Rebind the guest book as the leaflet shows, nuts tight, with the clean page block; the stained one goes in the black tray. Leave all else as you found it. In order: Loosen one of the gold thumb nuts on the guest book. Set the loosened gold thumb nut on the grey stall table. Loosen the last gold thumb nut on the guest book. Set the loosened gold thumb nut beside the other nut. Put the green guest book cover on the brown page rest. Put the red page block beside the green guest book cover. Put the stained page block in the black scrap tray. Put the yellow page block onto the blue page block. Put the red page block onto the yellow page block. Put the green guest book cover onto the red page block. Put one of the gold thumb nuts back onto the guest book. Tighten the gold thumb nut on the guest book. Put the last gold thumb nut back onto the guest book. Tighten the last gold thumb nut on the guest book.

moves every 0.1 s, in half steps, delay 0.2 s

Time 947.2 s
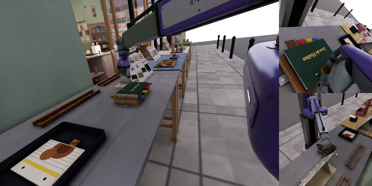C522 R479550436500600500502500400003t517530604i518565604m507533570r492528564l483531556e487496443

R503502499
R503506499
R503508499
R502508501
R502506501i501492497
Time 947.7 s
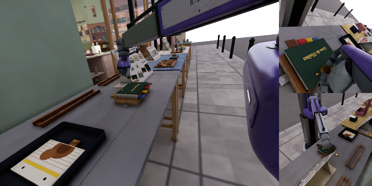C522 R479551436500600500502500400003t517530604i518565604m507533570r492528564l483531556e488498443

R502506501
R503506499
R503508499
R501508498
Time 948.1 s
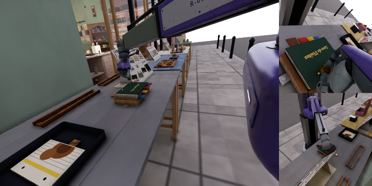C522 R479553437500600500502500400003t517531604i518565605m507533570r492528564l483531556e488499443

R501508498
R501508498
R503508499
R503508499
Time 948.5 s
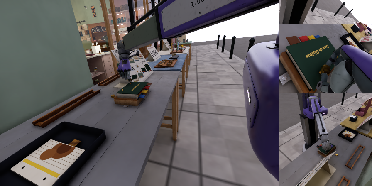C522 R479555437500600500502500400003t517531604i518565605m507533570r492528564l483531556e488501443

R501508498
R500508500
R500508500
R503508499
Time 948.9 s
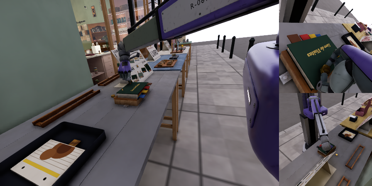C522 R479557437500600500502500400003t517531604i518565605m507533570r492528564l483531556e488503443

R503506499
hold
hold
R501500498500504500500i502490495
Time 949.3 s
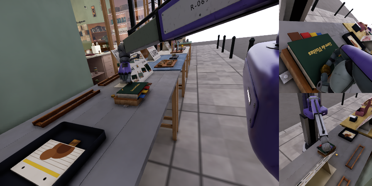C522 R479559437500600500502500400003t517531603i518565605m507533570r492528564l483531556e488504443

R501500498500510500500
R501500498499524502500
R500500500499538502500
R502502501500558500500
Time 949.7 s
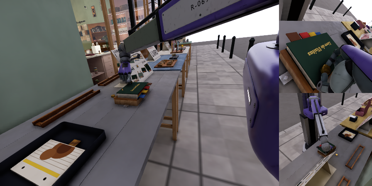C522 R479559437500600500493500400003t517531603i518565605m507533570r492528564l483531556e490504443

R502502501500578500500
R502500501500596500500
R504502502501610503500
R504502502501618503500
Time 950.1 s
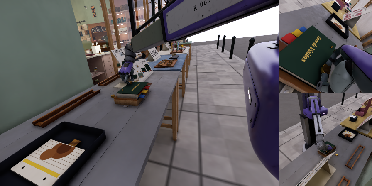C522 R479559437501600500443501418003t517531603i518565605m507533570r492528564l483531556e503504440

R503500499499618502500
R503500499501616503500
R503502499502618501500
R503502499502618501500
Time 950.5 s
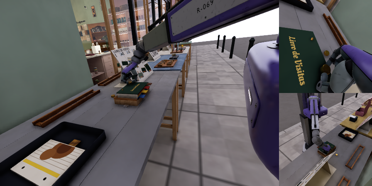C522 R480559437501600499401501490004t517531603i518565605m507533570r492528564l483531556e517504422

R503502499502618501500
R503502499504608502500
R503500499504600502500
R501500498502596501500
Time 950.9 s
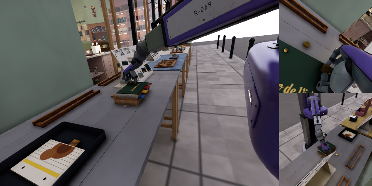C522 R481559437501600499426501567003t518531603i518565605m507533570r492528564l483531556e516503401

R501500498503592499500
R501502498503594499500
R500502500503604499500
R500500500501612498500
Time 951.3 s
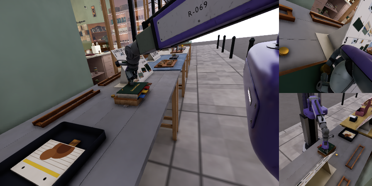C522 R481559436499600499487501599003t517531603i518565605m507533570r492528564l483531556e503503391

R500500500501616498500
R500502500502618496500
R500502500502618496500
R500502500499618497500
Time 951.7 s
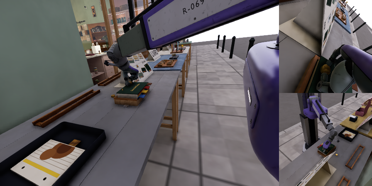C522 R480559436499600500565501576004t517530604i518565605m507533570r492528564l483531556e483504395

R500502500498618499500
R502500501498608499500
R502500501497570497500
R504500502497526497500
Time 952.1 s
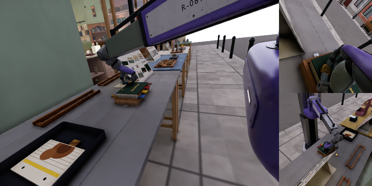C522 R480559436499600501600501503004t517530604i518565605m507533570r492528564l483531556e470504412

R504500500498506499500t502511495
hold
Rt502508497i501492497
R504498500500498500500t500503499i500497499r500500499
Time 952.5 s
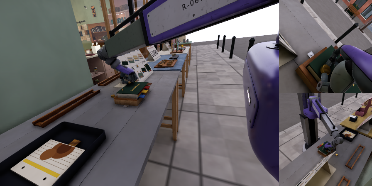C522 R480559436500600500600500491004t517530604i518565605m507533570r492528564l483531556e468504416

R504496502500496500500t499500500i500501500r500500499
R504496502500492500500t499499500r499500500
R504496500500482500500i500501500r499500500
R504496500500444500500t500498500i500501500r500500499
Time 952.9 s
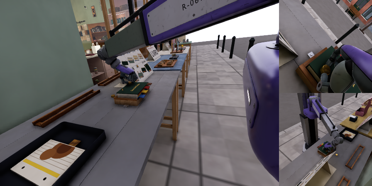C522 R480559436500600500600500495005t516530604i518566605m507533570r492528565l483531556e469504415

R504496500500406500500t500496500i500503500r500500499
R505496498500390500500t500494499i500504500m500500505r500500503l500499504
R505498498502384501500t500495499i499504500m500502510r500501506l500500504
R504498500502382501500t500498500m500502511l500500509
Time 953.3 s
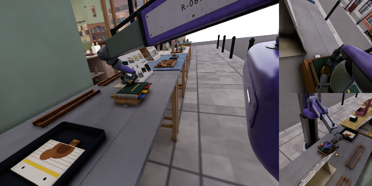C522 R481559436500600499586500550010t517526604i518569605m507533571r492528565l483531557e475503402

R504496502502382501500m500503510r500503506l500500505
R502498501501384503500m499502507r499502505l500501508
R502498501501386503500r499502504
R502498501501394503500l500502505
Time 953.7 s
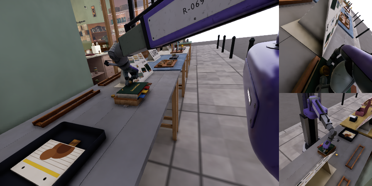C522 R481559437501600499518501598015t517524604i517572605m507535584r492531574l482531565e495503391

R501496503503402503500m500501502r500500502l500501502
R500496504500406504500l500501502
R500496504500408504500
R501496503500406504500l500500502
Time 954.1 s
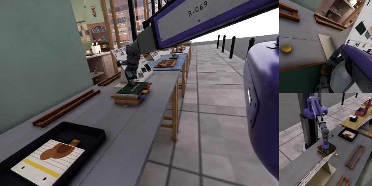C522 R481559437502600499446501584016t517524604i517572605m506536586r491532578l482532569e511502395

R499498502499398502500
R497498503499388502500
R497496503498386504500
R497496501497382503500
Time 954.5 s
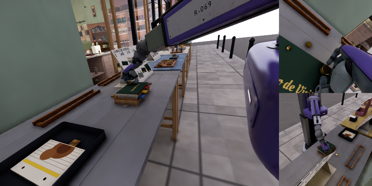C522 R480559437502600501403502526016t517524604i517572605m506536587r491531578l482532570e518503411

R498498499497382501500
R498498499497384501500
R498496499496384500500
R498496499496392498500
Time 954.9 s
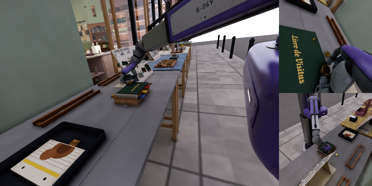C522 R480559437500600502418501443016t517524604i517572605m506536587r491531578l482532570e511503433

R498498499498432499500
R499498497498474499500
R501498498498496499500
hold
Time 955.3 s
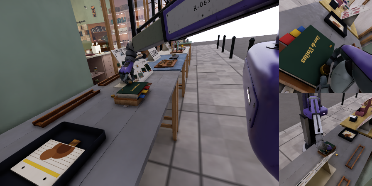C522 R479559437500600501456501410016t517524604i517572605m506536587r491531578l482532570e500504441

Rt500502500i500498500
R501500498t501505500i501495500
R502502496500502500500t501508500i501492500
R502500496500504500500t501508500i501495500
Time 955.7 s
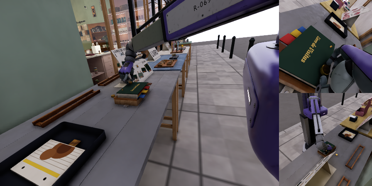C522 R479559437500600500456500410013t517525604i517570605m506536587r491531578l482532570e500504442

R501498498500506500500t500502500i500495499
R501498498500508500500t500498499i500498499
R501500498500518500500t500502497i501493496m500499497r500499497l501500498
R502500501500556500500t501507496i502490495m500498496r500499496l502499496
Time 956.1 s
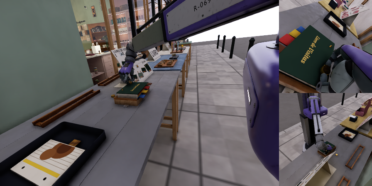C522 R479559437500600500453500412007t517529605i518565605m506536587r491531578l482532570e501504441

R504498502500594500500t501508497i502490495m500498496r500499496
R504496500502610501500t501510497i502489495m500498496r500499496l502500496
R504498500502616501500m500498496r500499496l502500496
R504498500501616503500t502510496m500499496r500499496
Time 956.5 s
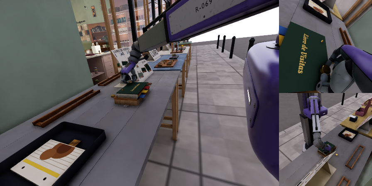C522 R480559437501600500412501452005t517529604i518564604m506534582r491530574l483531566e512504431

R505498498501614503500m500499496r500499496l501499496
R503500497502616501500m501499496r500499496l500499496
R503500497502614501500m501499496r500499496
R503498497504606502500m500499496r500499496l500500498
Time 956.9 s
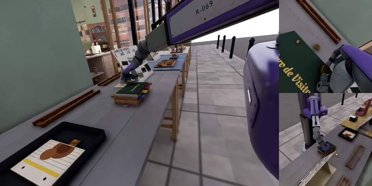C522 R480559437501600498407501536004t517530604i518564605m507533577r492529570l484530561e518503410

R502498496504596500500m500499496r500500496l500501498
R502498496503594499500
R502498496503596499500m500500497r500500496
R500498496503596499500
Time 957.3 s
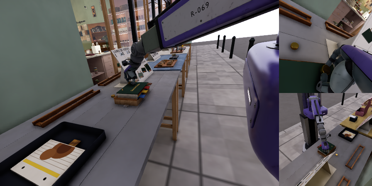C522 R481559437500600498456502590003t517530604i518564605m507532573r492529566l483531557e510503394

R499500497503606499500
R499500497503612497500
R498498499502616496500
R498498499501618498500
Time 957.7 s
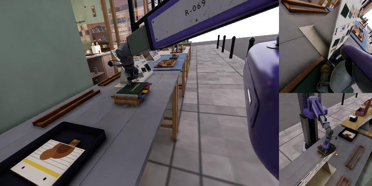C522 R481559436499600499530501596003t517530604i518564605m507532571r492528565l483531557e493503391

R498498499501616498500
R498500499500616496500
R498498499497616497500
R500498500499606497500
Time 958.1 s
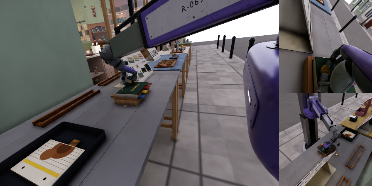C522 R480559436499600501592501540003t517530604i518564605m507532571r492528565l483531557e474504403

R500498500499564497500
hold
R502498501498504499500
hold
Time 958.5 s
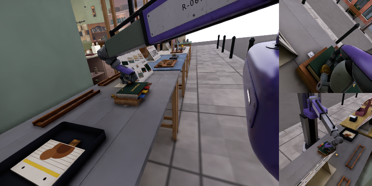C522 R480559436500600501600500492003t517530604i518564605m507532571r492528565l483531557e469504415

Rt501507497i501492496m500500499l501500500
R502498501498498499500t500502499i500498499m500500499r500500499l501500500
R502496501500494500500t500499500i500501500m500500501r500500501l500500501
R503496499500490500500m500500501r500500501l500500501
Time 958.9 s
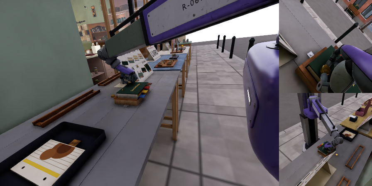C522 R480559436500600500600500492003t517530604i518565605m507532570r492528565l483531557e469504416

R503496499500478500500t500498500r499500500
R503496499500442500500i500501500r500500499
R504496500500406500500t500496500i500503500
R504496500502388501500t499495500i499506500m500501505r500500503l500500502
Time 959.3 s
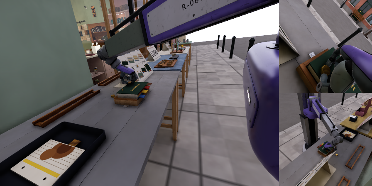C522 R480559436500600500599500514006t517528604i518567606m507532571r492528566l483531557e470504410

R504498500502384501500t500495500i499505500m500502509r500500505l499501505
R504498500502384501500t500498500i499502500m500502511r499502509l500500506
R502498501502382501500m499503509r499502508l500501509
R502498501501384503500t500501500m499503507r499503507l500501509
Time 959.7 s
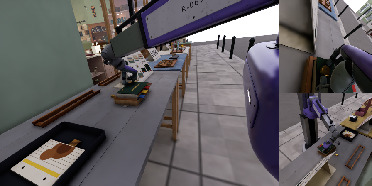C522 R481559436501600499555501583015t517523604i517572606m507533579r492528571l482531561e485503394

R504496502501386503500m500501503l500501506
R502496501501394503500m500501503r500501502
R501496503503404503500l500500502
R501496503500406504500
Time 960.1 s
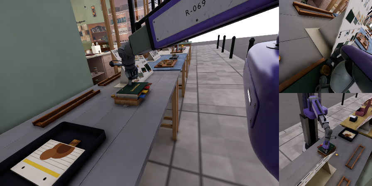C522 R481559436502600499477502597015t517524605i517571606m506535585r491531578l482532569e504502391

R501496503500408504500
R500498504500406504500l500501501
R498498504498398504500
R497496503499390502500
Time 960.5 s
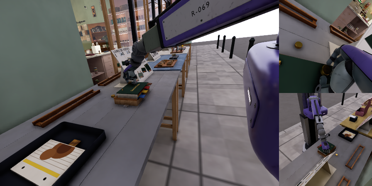C522 R481559437501600500420501560015t517524604i517571606m506536587r491531579l482532570e516503402

R497496501498386504500
R498498499497384503500
R498498499497382501500
R498496499497382501500
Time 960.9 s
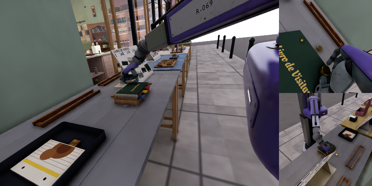C522 R480559437501600501402501481015t517524604i517571606m506536587r491531579l482532570e517503423

R498496499496384498500
R498498499496394498500
R498498499496436498500
hold
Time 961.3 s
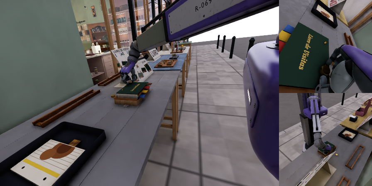C522 R480559437500600501448501415015t517524604i517571606m506536587r491531579l482532570e502504440

R501496498498496499500
hold
hold
R501500498500502500500t500502500i500497500
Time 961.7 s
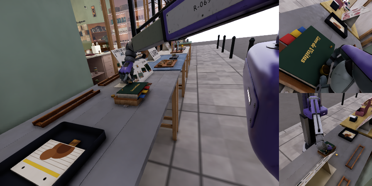C522 R479559437500600500457500410015t517524604i517571606m506536587r491531579l482532570e499504442

R501502498t501505499i501495499
R501502498500504500500i501495499
R503500499500506500500i501495499
R503498499500508500500t500502500i500495500
R501498498500518500500t500497500i500498500
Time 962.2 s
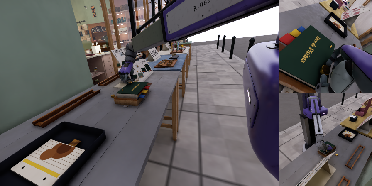C522 R479559437500600500455500411009t517528604i518567605m506536587r491531579l482532570e500504441

R503500499500556500500t500501499i500497498m500500499r500500498l501500500
R504500500502594501500t500506497i501493496m500498496r500499496l501499496
R504498502502612501500t501510497i502490495
R504496502502616501500t501508497m500498496r500499496l502499496
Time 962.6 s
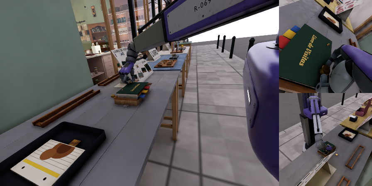C522 R479560437501600500431500428008t517528603i518565605m506536586r491531578l482532570e508504435

R503498499501616503500t501510497i502489495m500498496r500499496l502500496
R504498500501616503500t501510496m500498496r500499496l502500496
R503498497502616501500m500499496r500499496l501499496
R503498497503614499500m500499496r500499496l500499496
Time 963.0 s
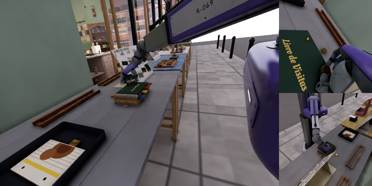C522 R480560437501600499400501504004t518529604i518564605m506533581r491530574l483531564e518504415

R503498497504606500500m500499496r500499496l500499496
R502498496504596502500m500499496r500499496
R502498496504594502500t500509496m500499496r500499496l500500498
R500498496503594499500r500500496l500501499
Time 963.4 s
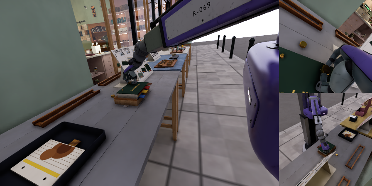C522 R481560437500600498434501575003t518530604i518564605m507532576r491529569l484530559e513503397

R499498497503598499500m500500497r500500496l500501499
R501498498503606497500
R501498498502612496500
R499498497502616496500m500501498r500500497
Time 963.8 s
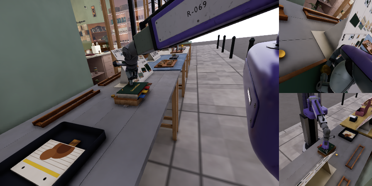C522 R481560436499600499499501600003t518530604i518564605m507531572r492528566l483531557e498503390

R499498497501616498500
R498498499501618498500
R498498499499616497500
R498498499499614497500
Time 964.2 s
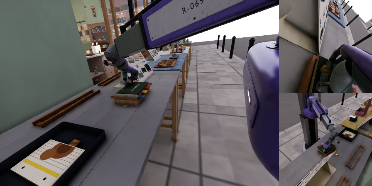C522 R481560436498600500575501567003t518530604i518564605m507532570r492528564l483531556e478504399

R498498499497606497500
R498498499497564497500
R500498500
hold
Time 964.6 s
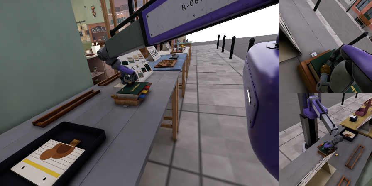C522 R480560436499600501600501495003t518530604i518564605m507532570r492528564l483531556e469504415

hold
Rt500507497i501492496r500500499
R501496498500496500500t500502499i500498499
R501496498500492500500t500499500i500501500r499500500l500500499
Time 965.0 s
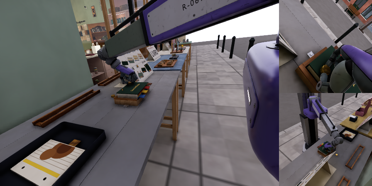C522 R480560436500600500600500492004t518530604i518564605m507532570r492528564l483531556e469505416

R503496499500482500500r499500500l500500499
R504496500500444500500t500498500r500500499l500500501
R504496500500406500500i500501500r501500500l500500501
R504496500500388500500t499496500i499503500
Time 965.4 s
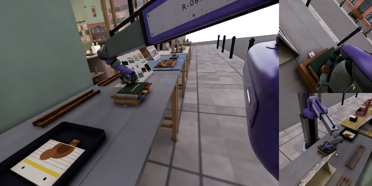C522 R480559436500600500599500512006t518529604i518566605m507532570r491528564l483531555e470504411

R503496499502384501500t499494500i499506500m500501506r500500503l500499504
R504496502502384501500t499496500i499504500m500501511r499501506l500499507
R504496502502382501500i500502500m500503512l500500506
R502498501501384503500t500501500m500503510r499502509l500501509
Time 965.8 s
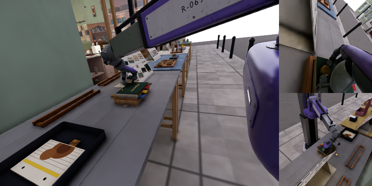C522 R481559436501600499558501582014t517523604i517571605m507533575r492528568l482530559e484503394

R502498501503386503500m500503507r500502506
R502498501503394503500m500501503l500501505
R504496502501402503500m500501502r500501502l500502504
R503496503500406504500l500501502
